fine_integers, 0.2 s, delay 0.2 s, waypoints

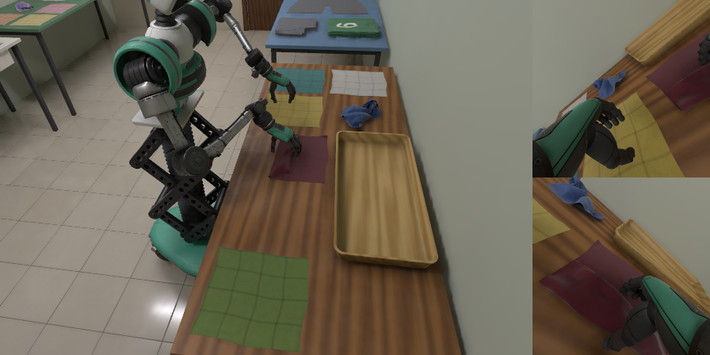R 423 6 801, 4 0 -100, 100 1 4, 86, tips 15 -4 125, 21 98 125, 4 97 125, -13 97 122, -27 96 106. L 377 269 877, 9 0 -100, -100 -2 -9, 50, tips 15 -14 124, 21 -79 125, 4 -79 125, -12 -80 122, -28 -82 109. Base. Camera 566 -1150 1680, -14 74 -66, 99 16 -3
42262,561,80117,21897,22142,515,8633,1506,-386,12458,2144,9758,12543,395,9736,12538,-1278,9720,12188,-2722,9618,10645,37746,26910,87741,-21938,21572,-900,5004,1527,-1408,12429,2103,-7929,12539,418,-7895,12544,-1236,-7973,12151,-2761,-8186,10916,0,0,0

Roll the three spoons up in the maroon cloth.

42276,554,80132,21786,22027,781,7634,1518,132,12417,2128,9255,12560,397,9107,12537,-1273,9069,12187,-2788,9307,10832,37795,26919,87755,-21940,21574,-905,5031,1546,-1384,12428,2099,-7948,12540,443,-7912,12535,-1213,-7951,12156,-2764,-8108,10915,-5,6,-1
